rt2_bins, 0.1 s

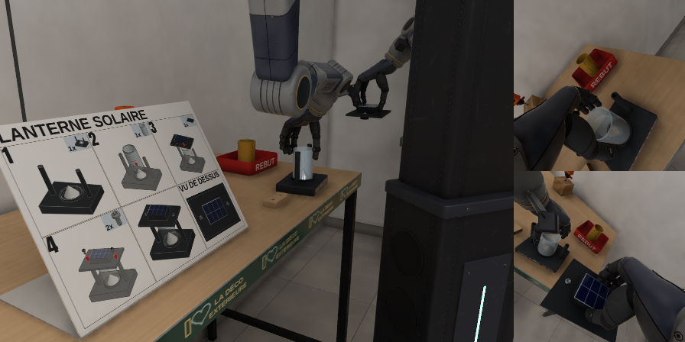R 505 -285 220, 0 0 -100, 73 68 0, 44, tips 15 15 124, 21 74 125, 4 74 125, -13 74 121, -28 70 110. L 490 -70 102, 1 -1 -100, -95 -32 -1, 73, tips 15 -3 124, 21 -90 125, 4 -90 125, -12 -91 122, -27 -90 108. Base. Camera -513 434 352, 91 -33 -26, -34 -94 0

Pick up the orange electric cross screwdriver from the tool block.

0 127 145 125 128 128 130 177 128 128 128 128 128 128 128 128 128 128 128 128 128 128 128 129 131 142 128 128 129 67 128 126 128 128 129 128 128 129 128 128 129 128 128 128 128 128 128 128
